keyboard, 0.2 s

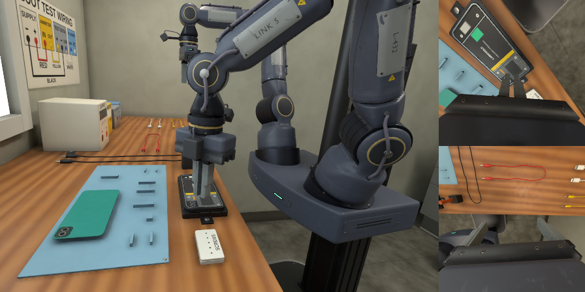R -123 15 942, 0 100 0, -32 0 95, 110. L -19 217 437, 0 100 0, 83 0 -55, 8. Camera 1085, 2 27 96, 100 -7 0

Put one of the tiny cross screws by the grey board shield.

L> d8 s43 q15
